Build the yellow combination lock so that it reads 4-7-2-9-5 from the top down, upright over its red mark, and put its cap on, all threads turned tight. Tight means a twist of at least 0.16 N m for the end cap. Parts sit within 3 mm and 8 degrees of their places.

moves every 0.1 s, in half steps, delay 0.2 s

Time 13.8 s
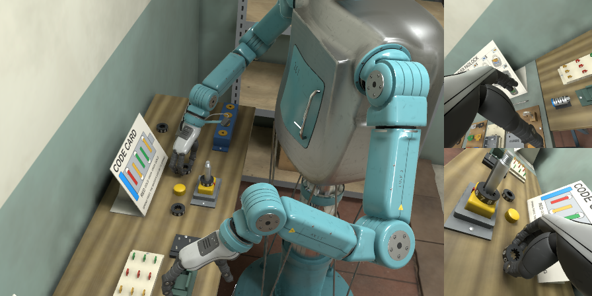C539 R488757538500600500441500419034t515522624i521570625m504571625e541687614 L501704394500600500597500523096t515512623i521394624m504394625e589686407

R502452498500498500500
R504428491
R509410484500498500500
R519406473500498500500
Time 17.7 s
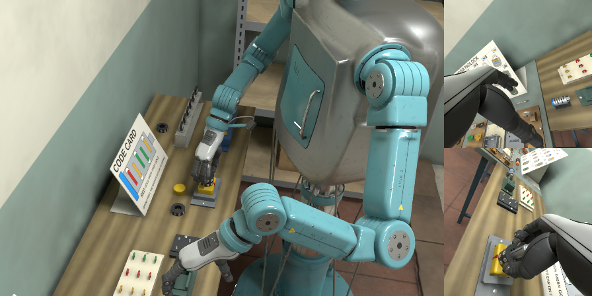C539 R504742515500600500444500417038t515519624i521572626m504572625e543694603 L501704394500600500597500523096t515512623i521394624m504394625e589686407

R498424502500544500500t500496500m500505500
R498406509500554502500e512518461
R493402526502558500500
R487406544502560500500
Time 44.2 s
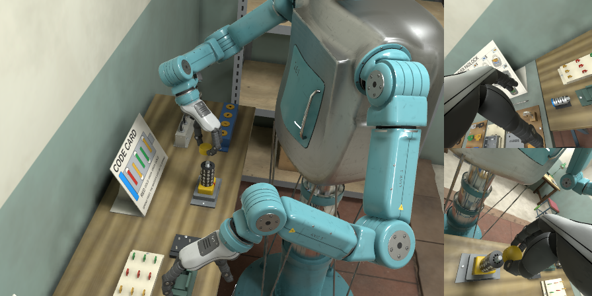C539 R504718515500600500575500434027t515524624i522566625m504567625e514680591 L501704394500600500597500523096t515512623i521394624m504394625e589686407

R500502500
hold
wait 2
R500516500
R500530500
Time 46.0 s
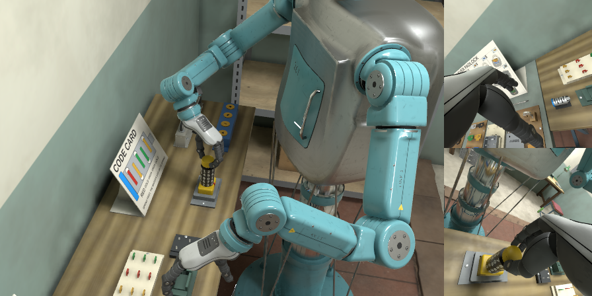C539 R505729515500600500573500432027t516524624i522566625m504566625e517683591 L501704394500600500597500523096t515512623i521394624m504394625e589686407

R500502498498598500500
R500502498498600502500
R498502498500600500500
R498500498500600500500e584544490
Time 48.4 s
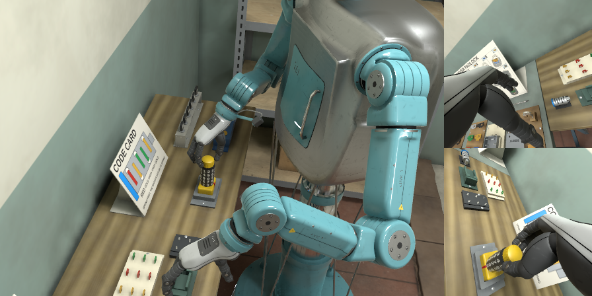C539 R504729515499600501418500443038t517519624i521572626m504572626e552700592 L501704394500600500597500523096t515512623i521394624m504394625e589686407

R500500500498396498500i500499500
R498500502500396498500
R498500502500396498500
R498498500500394498500
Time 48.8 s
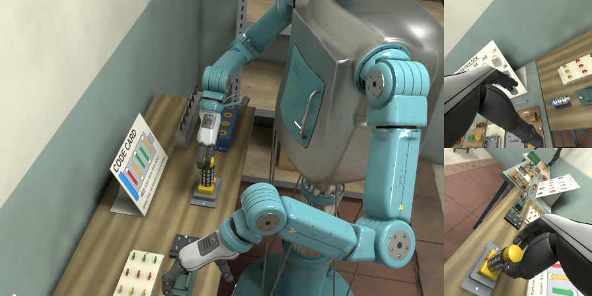C539 R505729515499600501482501402040t516519624i521574625m504574626e534688606 L501704394500600500597500523096t515512623i521394624m504394625e589686407

R500498498500394498500
R500498498500394498500
R500500500500396498500
R498500500500396500500
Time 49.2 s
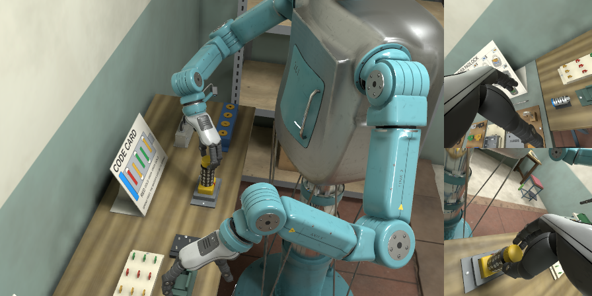C539 R505729515500600500565501424040t516519624i521574625m504574626e514678596 L501704394500600500597500523096t515512623i521394624m504394625e589686407

R498498500500396500500
R500498500500396500500
R500500498500396500500
R500500498500394500500e468454421
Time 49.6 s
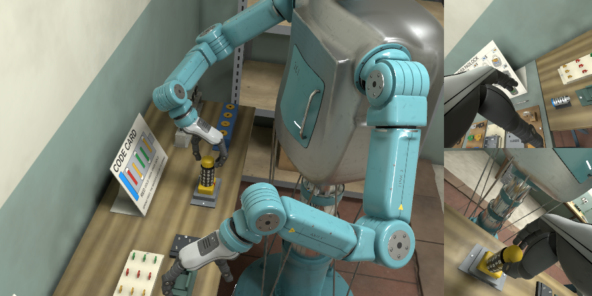C539 R504729516500600500598500482040t516519624i521574625m504574626e508675583 L501704394500600500597500523096t515512623i521394624m504394625e589686407

R500500500500402500500e462434431
R496500501500440502500
R498500500
R500502502500498500500
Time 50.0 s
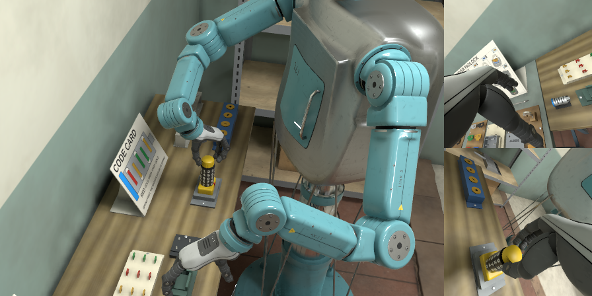C539 R504729515500600500585500552040t516519624i521574625m504574626e501665566 L501704394500600500597500523096t515512623i521394624m504394625e589686407

hold
Rt500503500i500498500m500496500
R502500500500502500500t500505500i500495500m500494500
R502500500500504500500t500505500
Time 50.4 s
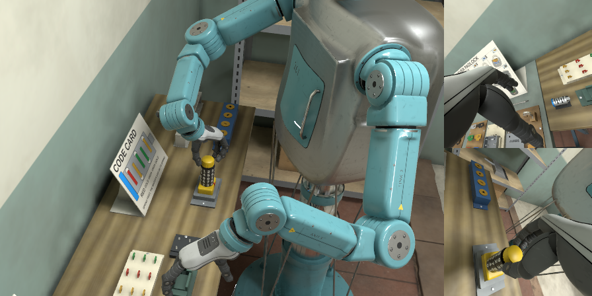C539 R504729516500600500584500555040t516519624i521574625m504574626e500664564 L501704394500600500597500523096t515512623i521394624m504394625e589686407

R500500500500508500500t499505500i500495500m500494500
R500500500500512500500t499499500i500495500m500494500
R500500500500520500500t500501500i500499500m500499500e496498511
R500500500500532500500t501511498i500496499m501497498
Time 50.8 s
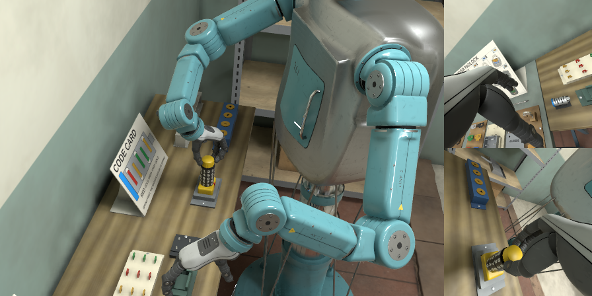C539 R504729515500600500586500551030t515523625i521569625m504568626e500664565 L501704394500600500597500523096t515512623i521394624m504394625e589686407

R500500500500562500500t502521495i500491497m501495497
R502500500500590500500t502522494i499488497m501492497
R500500500500602500500t502521494i499487496m500491497
R500500500498604500500e518512590
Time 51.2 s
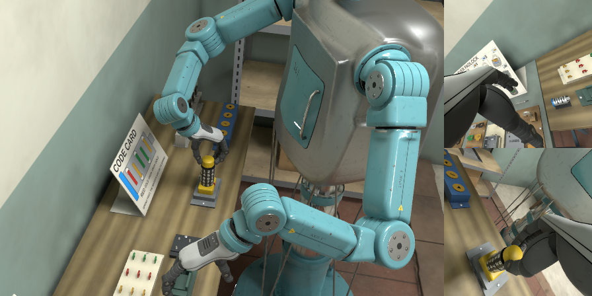C539 R504729515500600500598500518028t515525624i522567625m504568626e500665570 L501704394500600500597500523096t515512623i521394624m504394625e589687407

R500500498498604500500t503521494m500490497
R500500498500604500500t503524493i499486496
R500500500500604500500
R500500500498604500500
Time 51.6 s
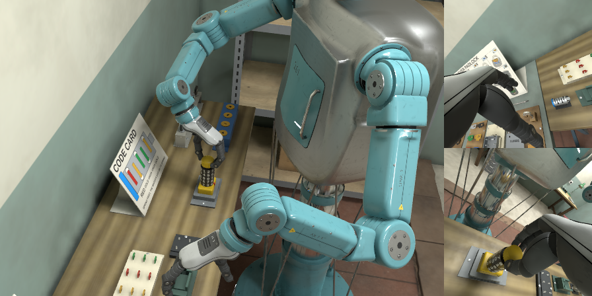C539 R505729515499600500582501443027t515525624i521567625m504567625e504668589 L501704394500600500597500523096t515512623i521394624m504394625e589686407

R500500498498602500500
R500500498500600498500
R500500498500600498500
R500500498500600500500
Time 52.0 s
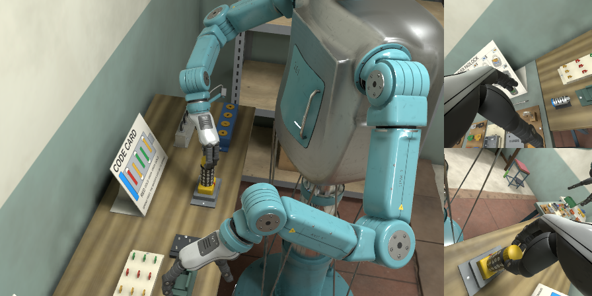C539 R504729515499600501520501402027t515525624i521567625m504567626e513670605 L501704394500600500597500523096t515512623i521394624m504394625e589686407

R500500500500602500500
R498500498500604502500
R498500498500606502500
R498500498500606502500
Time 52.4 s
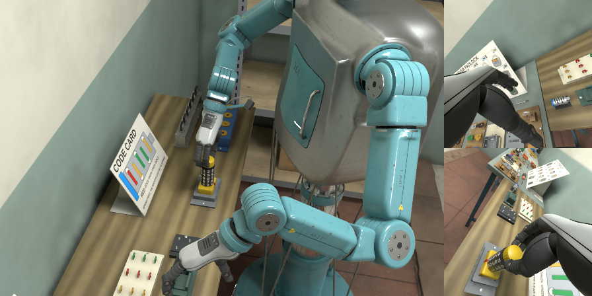C539 R505729515500600500440501420027t515525624i521567625m504567626e528684607 L501704394500600500597500523096t515512623i521394624m504394625e589686407

R498500500500606500500
R498500500500604500500e550552401
R500500500502570502500
R502498500502528502500
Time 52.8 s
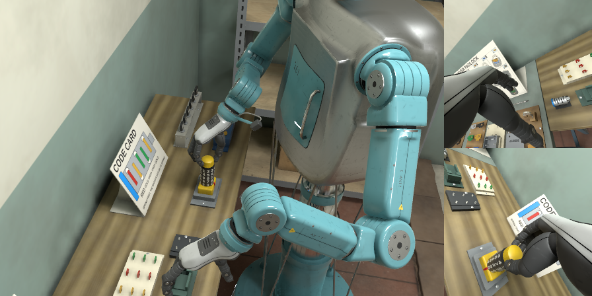C539 R504729515501600499403500476027t515525624i521567625m504567626e539695595 L501704394500600500597500523096t515512623i521394624m504394625e589686407

R500498500502506500500
hold
Rt503523493
R500500500500496500500t501511497i500493498m500495498
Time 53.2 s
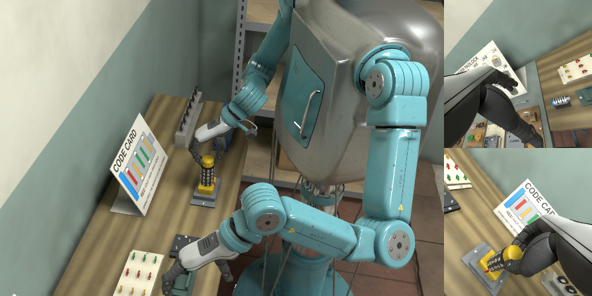C539 R504729515500600500400500498027t515525624i521567625m504567626e543699586 L501704394500600500597500523096t515512623i521394624m504394625e589686407

R500500500500492500500t500499500i500501500m500501500
R500498500500484500500
R500498500500472500500t500499500i500502500m500502500
R500500500500448500500t499499500i500502500m500502500
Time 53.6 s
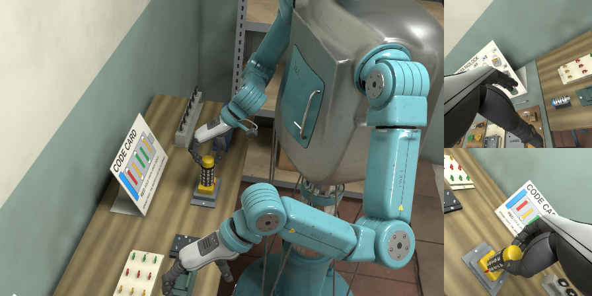C539 R504729515500600500400500494030t516523625i521568625m503568626e542699587 L501704394500600500597500523096t515512623i521394624m504394625e589686407

R500502500500418500500t499497500i500503500m500504500
R502500502500400500500t499496500i500504500m500505500e441438587
R502500502500396500500
R502500502500394498500t500499500
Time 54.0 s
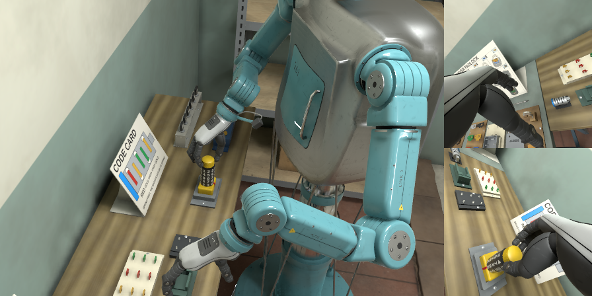C539 R504729515499600501419500441037t515520625i521572625m503572626e533690602 L501704394500600500597500523096t515512623i521394624m504394625e589686407

R500500502500394498500t500501500
R498500502500398498500
R498500500500400498500
R498500500500400498500
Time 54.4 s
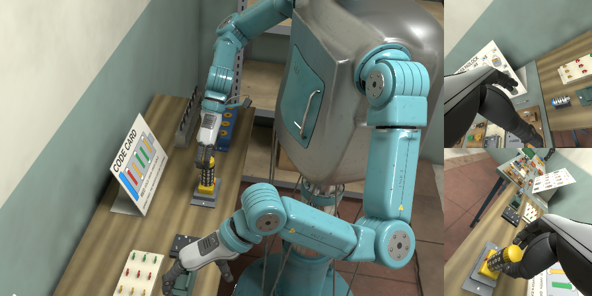C539 R505729515499600501475501403040t515519625i521573625m503574626e523678609 L501704394500600500597500523096t515512623i521394624m504394625e589686407

R500498500500396498500
R500498500500394498500
R500498500500396498500
R500500500500396498500
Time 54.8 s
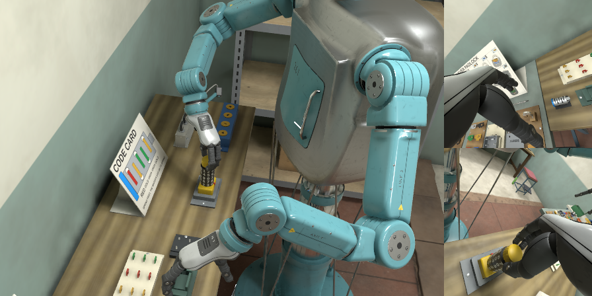C539 R505729515499600501549501413039t515520625i521573625m503574626e510668604 L501704394500600500597500523096t515512623i521394624m504394625e589686407

R500500500500394498500
R500500500500394500500
R498500500500396502500
R498500500502396502500
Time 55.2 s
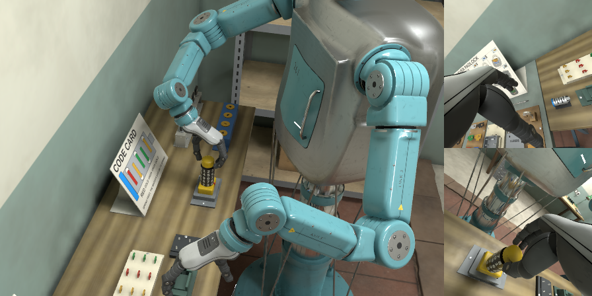C539 R504729515500600499596499472039t515520625i521573625m503574626e503666586 L501704394500600500597500523096t515512623i521394624m504394625e589686407

R498500500502396502500e491478414
R500500498502418502500
R500500500500460502500
R500502502500490500500
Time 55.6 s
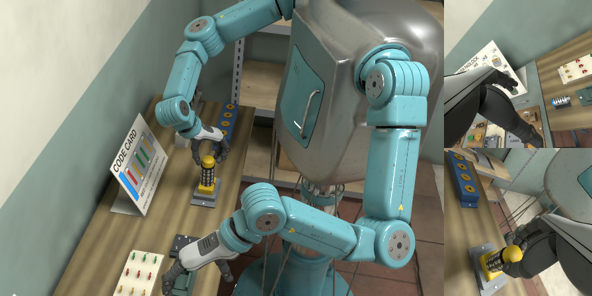C539 R504729515500600500589500546039t515520625i521573625m503574626e500663567 L501704394500600500597500523096t515512623i521394624m504394625e589686407

hold
hold
R500500498500502500500t500506500i500495500m501494500
R500500498500506500500
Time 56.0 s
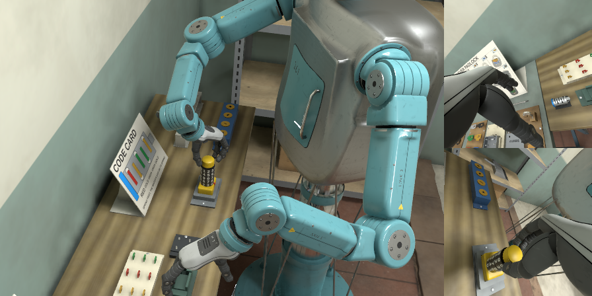C539 R504729516500600500584500555039t515520625i521573625m503574626e500662564 L501704394500600500597500523096t515512623i521394624m504394625e589686407

R500500500500508500500t500506500i500495500m500494500
R500500502500512500500t500500499m500494499
R500500500500520500500t500505499m500498499
R500500500500532500500t501515496i499492498m500496498
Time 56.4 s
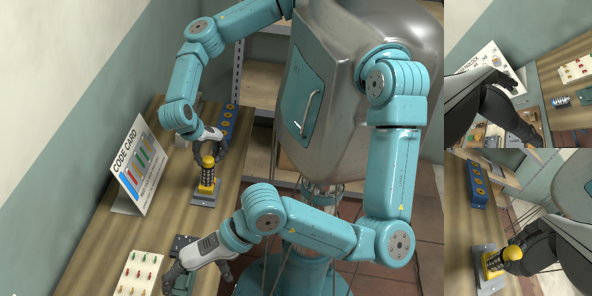C539 R504729515500600500586500551031t515523625i521569626m504569626e500662564 L501704394500600500597500523096t515512623i521394624m504394625e589686407

R500500500500560500500t502523494i499488497m500494498
R502500500500590500500i499488496m500493497
R500500500500602500500t503521494i499487496m501492497e509512588
R502500500500604500500i499486496
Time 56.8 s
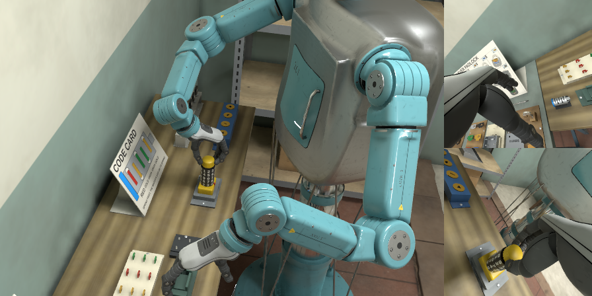C539 R504729515500600500598500518027t514526624i521568625m504568625e500664570 L501704394500600500597500523096t515512623i521394624m504394625e589686407

R502500500500604500500t503522494
R500500500500604500500t503524493i499485496
R500500500500604500500
R500500498498604500500
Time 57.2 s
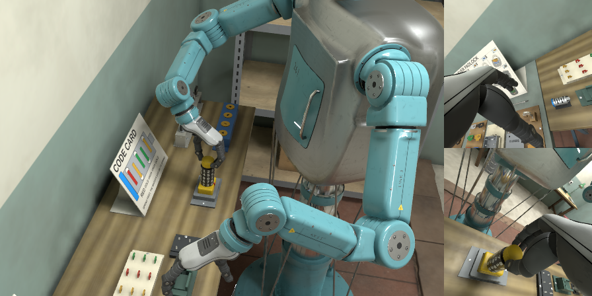C539 R504729515500600500582500443027t515525624i521568625m504568625e504667589 L501704394500600500597500523096t515512623i521394624m504394625e589686407

R500500498498602500500
R502500498500600500500e552528548
R500500498500600500500
R500500498500600500500
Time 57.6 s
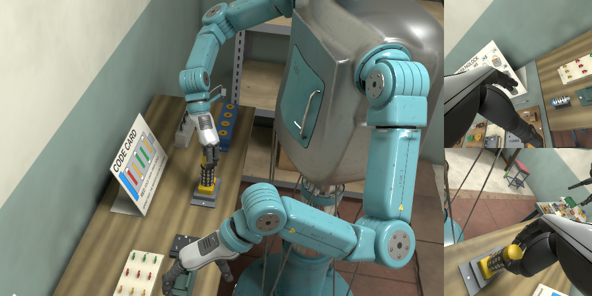C539 R505729515500600500520500402027t515526624i521568625m504568625e512669606 L501704394500600500597500523096t515512623i521394624m504394625e589686407

R500500498500602500500
R498500498500604500500
R498500498500606502500
R498498498500606502500
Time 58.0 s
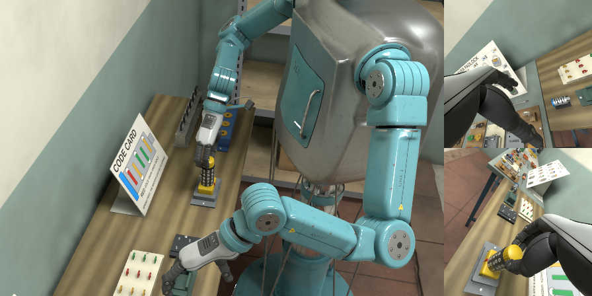C539 R505729515501600500448500414027t514526624i521568625m504568625e525680609 L501704394500600500597500523096t515512623i521394624m504394625e589686407

R498498498500606500500
R498500500502604500500
R500500500502572502500t504524492
R502498500502530502500
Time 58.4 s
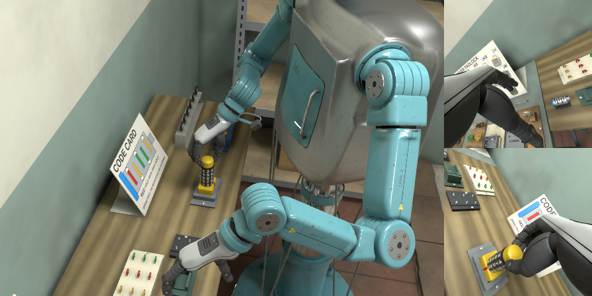C539 R504729515500600499403500476027t514526624i521568625m504568625e539695595 L501704394500600500597500523096t515512623i521394624m504394625e589686407

hold
hold
hold
hold
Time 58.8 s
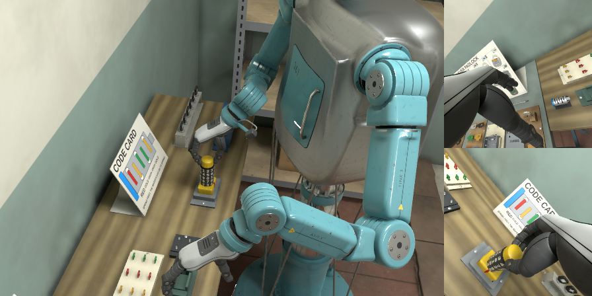C539 R504729515500600500400500498027t515526624i521568625m504568625e544699586 L501704394500600500597500523096t515512623i521394624m504394625e589686407

hold
hold
R502498498
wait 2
R500498500500496500500t503520494i500486496m500493498
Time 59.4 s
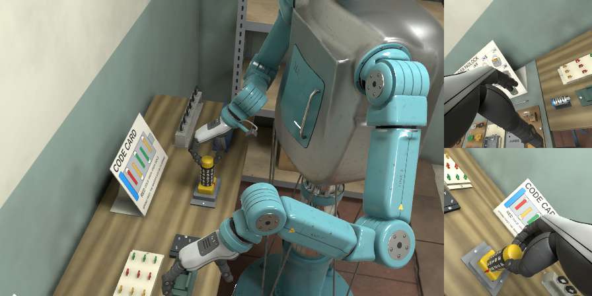C539 R504729515500600500400500498027t515526624i521568625m504568625e544699585 L501704394500600500597500523096t515512623i521394624m504394625e589686407

R500498500500490500500t501508498i500494498m500497499
R500498500500478500500t499500500i500501500m500501500
R500498500500462500500t499499500e476484538
R500498500500436500500t499499500i499502500m500502500
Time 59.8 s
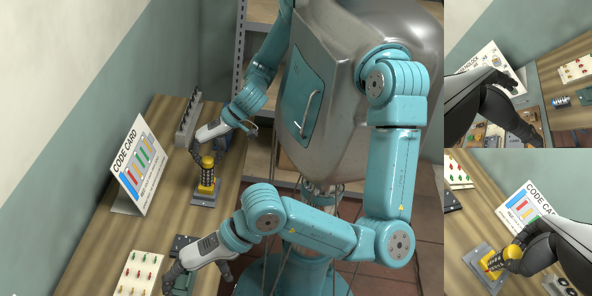C539 R504729515500600500400500495027t516526624i522569625m504568625e544699586 L501704394500600500597500523096t515512623i521394624m504394625e589686407

R500500500500410500500t500499500i500502500m500502500
R500500502500398498500t500496500i500505500m500504500
R501500504500396498500t499496500i500503500
R500500502500396498500
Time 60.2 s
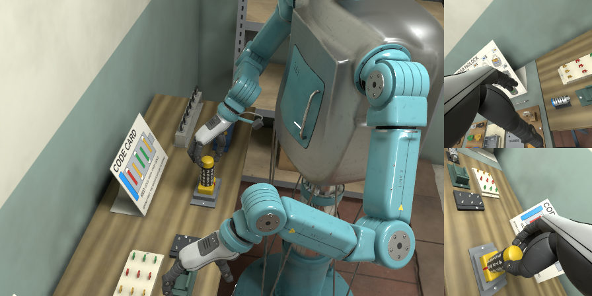C539 R504729515499600500418500443033t516523625i521571625m504571626e533690603 L501704394500600500597500523096t515512623i521394624m504394625e589686407

R500502502500396498500
R500500502500398498500t500500499
R498500502500400498500t500501500
R498500500500398498500
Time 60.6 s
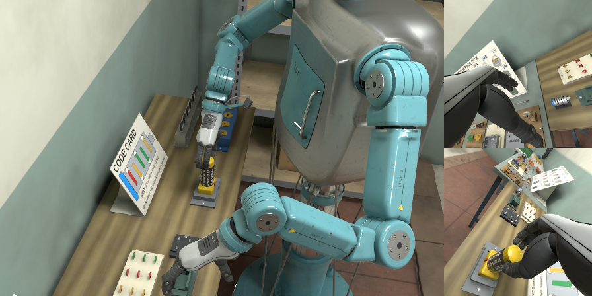C539 R505729515500600501473501404039t515519625i521574625m504574626e522678609 L501704394500600500597500523096t515512623i521394624m504394625e589686407

R500500500500396498500
R500500500500396498500
R500500500500394500500
R500498500500394500500
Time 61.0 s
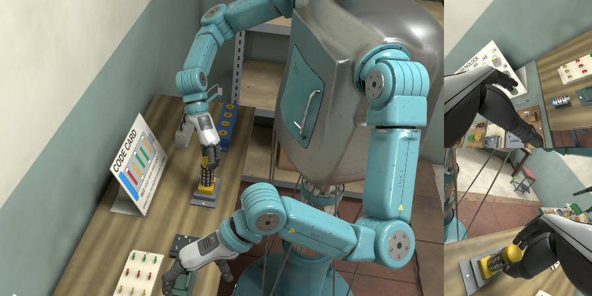C539 R505729515500600501546501411039t515520625i521574625m504574626e510669602 L501704394500600500597500523096t515512623i521394624m504394625e589686407

R500498500500396500500
R500500500500396500500
R498502500502394500500e481480406
R498500500502394502500
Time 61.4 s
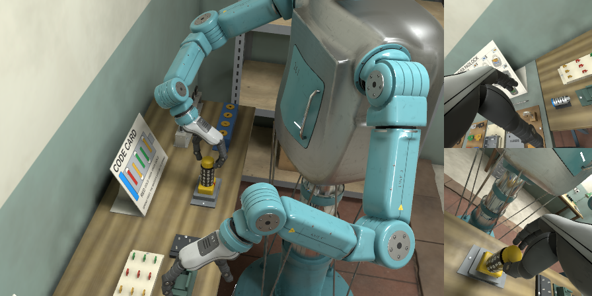C539 R505729515500600499595500470038t515520625i521574625m504574626e502667584 L501704394500600500597500523096t515512623i521394624m504394625e589686407

R498500500500400502500
R500500500500436500500
R500500500502476500500
hold
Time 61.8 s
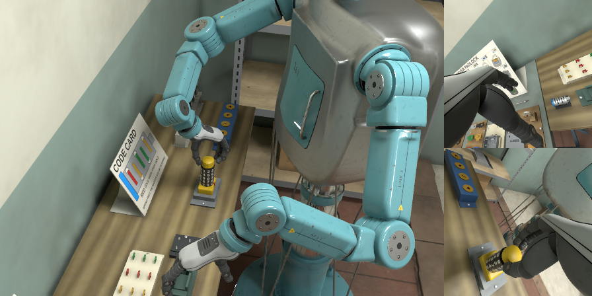C539 R504729515500600499589500545038t515520625i521574625m504574626e500663566 L501704394500600500597500523096t515512623i521394624m504394625e589686407

hold
hold
hold
R500502500
hold
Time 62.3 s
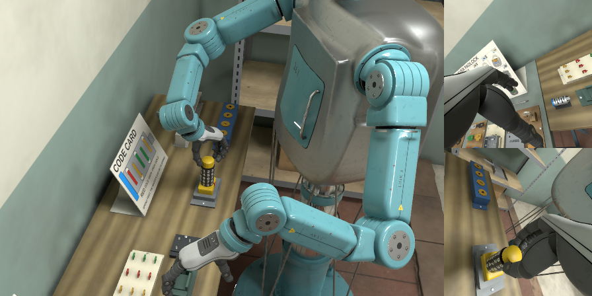C539 R504729515500600500584499555038t515520625i521574625m504574626e500663564 L501704394500600500597500523096t515512623i521394624m504394625e589686407

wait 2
R500500500500502500500t500505500i500495500m500494500
R500500500500504500500
R500500502500508500500t500505500i500495500m500494500
R500500502500512500500t500500499i500495500m500494500
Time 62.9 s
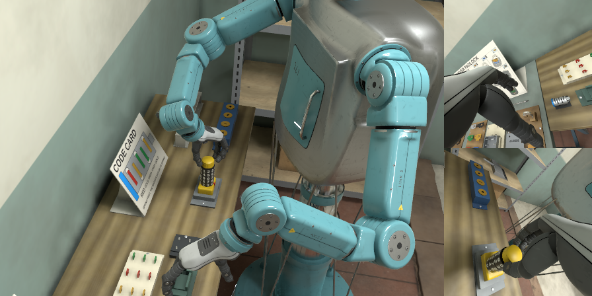C539 R504729515500600500584500554036t515521625i521573625m504572626e500663564 L501704394500600500597500523096t515512623i521394624m504394625e589686407

R500500500500520500500i500499500m500497500
R500502500500532500500t501511498i500495499m500497499
R500502500498560500500t502521495i500490497m500496497e500506545
R502500500500588500500t503526493i499485496m501493497
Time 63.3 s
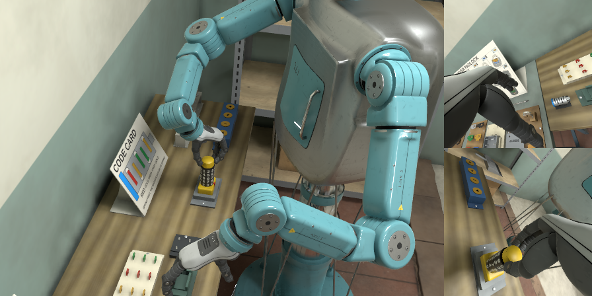C539 R504729516500600500589499546031t514521624i521568626m504566626e500664566 L501704394500600500597500523096t515512623i521394624m504394625e589686407

R502500500500602500500i499485495m501492497
R502500500500604500500
R500500500500604500500e525510595
R500500500500604500500
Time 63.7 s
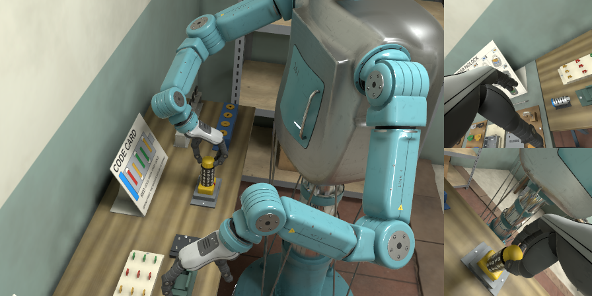C539 R505729515500600500599500489027t514525624i521568625m504567625e501666579 L501704394500600500597500523096t515512623i521394624m504394625e589686407

R500500500500604500500
R500500500498604500500
R500500500498602500500
R502500498500600500500e554532550
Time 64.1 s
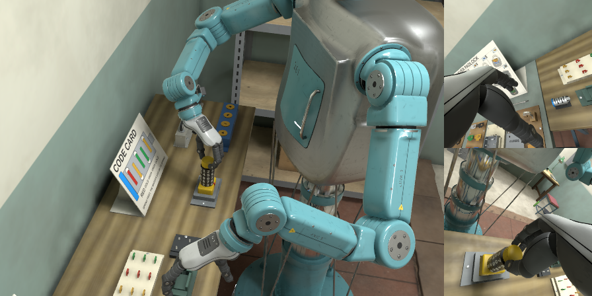C539 R505729515500600501563501422027t514525624i521567625m504567625e508668598 L501704394500600500597500523096t515512623i521394624m504394625e589686407

R500500498500602500500
R500500500500604500500
R500500498500604502500
R500500498500606502500
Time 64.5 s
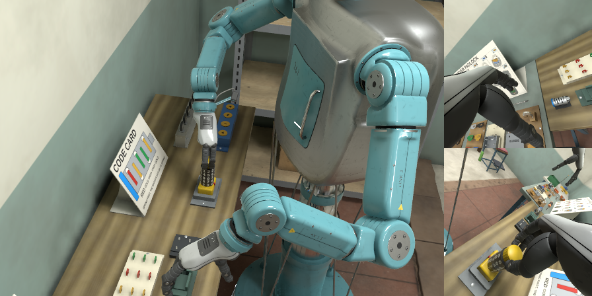C539 R505730515500600500492500400027t514525624i521567625m504567625e518674609 L501704394500600500597500523096t515512623i521394624m504394625e589686407

R498500498500606502500
R498500500500606502500t505524493
R498500500502606502500
R498500500502602502500
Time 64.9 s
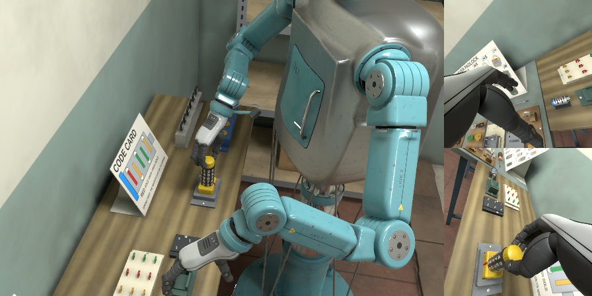C539 R504730515501600500424500435027t514525624i521567625m504567625e533689604 L501704394500600500597500523096t515512623i521394624m504394625e589686407

R500498500502568502500
hold
hold
hold
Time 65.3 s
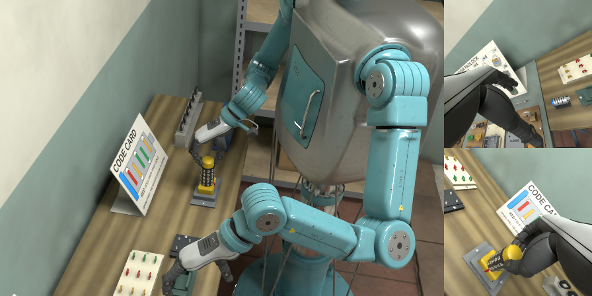C539 R504730515500600499400500496027t516525624i521568625m504566625e545700586 L501704394500600500597500523096t515512623i521394624m504394625e589686407

hold
R500498500500502500500
R500498500500500500500t501513497i499492498m500496498
R500498500500494500500t500501500i500499500m500499500
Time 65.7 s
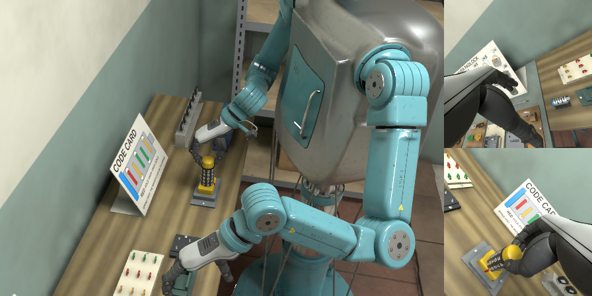C539 R504730515500600500400500498027t516525624i521568625m504566625e545700585 L501704394500600500597500523096t515512623i521394624m504394625e589686407

R500498500500484500500t500499500i500501500m500501500
R500500500500474500500t500499500i500501500m500502500
R500500500500454500500t500498500i500502500m500502500e474478549
R502500500500424500500t499498500i500502500m500503500
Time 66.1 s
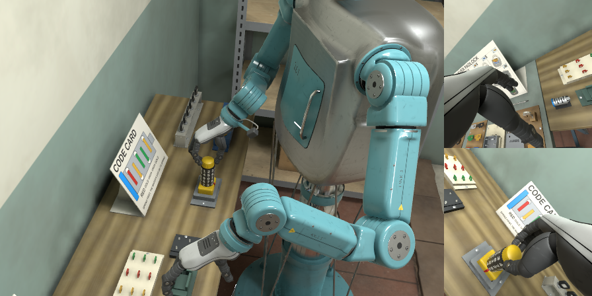C539 R504730515500600500401500490031t517523625i521569625m504567626e544699587 L501704394500600500597500523096t515512623i521394624m504394625e589686407

R502502500500402500500t499496500i500504500m500506500
R500500502500396500500t499497500m500505500
R500500502500396498500t499499500
R500500502500396498500
